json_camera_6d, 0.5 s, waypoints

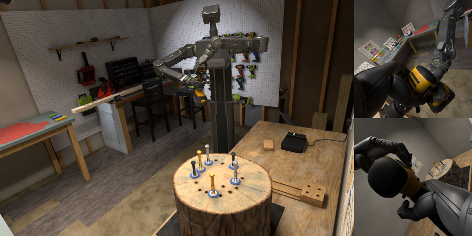R 198 -245 1432, 97 -3 -25, -20 47 -86, 22, tips 30 25 87, 17 83 103, 4 37 76, -8 31 72, -23 44 70. L 156 -301 1397, 9 84 54, 99 -15 6, 49, tips 13 -8 105, 15 -70 105, 2 -69 105, -11 -68 102, -24 -83 88. Base. Camera 1566, -12 -92 -38
{"right": {"position": [0.198, -0.245, 1.432], "rotation": [-0.143, -0.880, -0.453, -0.205, 0.474, -0.856], "gripper": 0.022, "thumb": [0.030, 0.025, 0.087], "index": [0.017, 0.083, 0.103], "middle": [0.004, 0.037, 0.076], "ring": [-0.008, 0.031, 0.072], "little": [-0.023, 0.044, 0.070]}, "left": {"position": [0.156, -0.301, 1.397], "rotation": [-0.131, -0.527, 0.840, 0.987, -0.146, 0.062], "gripper": 0.049, "thumb": [0.013, -0.008, 0.105], "index": [0.015, -0.070, 0.105], "middle": [0.002, -0.069, 0.105], "ring": [-0.011, -0.068, 0.102], "little": [-0.024, -0.083, 0.088]}, "base": [0.000, 0.000, 0.000]}

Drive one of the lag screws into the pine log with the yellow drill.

{"right": {"position": [0.201, -0.249, 1.431], "rotation": [-0.121, -0.875, -0.469, -0.187, 0.485, -0.855], "gripper": 0.008, "thumb": [0.027, 0.066, 0.066], "index": [0.017, 0.075, 0.105], "middle": [0.004, 0.036, 0.043], "ring": [-0.008, 0.035, 0.039], "little": [-0.018, 0.035, 0.037]}, "left": {"position": [0.156, -0.304, 1.399], "rotation": [-0.120, -0.528, 0.841, 0.987, -0.155, 0.044], "gripper": 0.063, "thumb": [0.013, 0.002, 0.104], "index": [0.016, -0.081, 0.105], "middle": [0.002, -0.079, 0.105], "ring": [-0.011, -0.078, 0.102], "little": [-0.024, -0.086, 0.087]}, "base": [-0.001, 0.000, 0.000]}
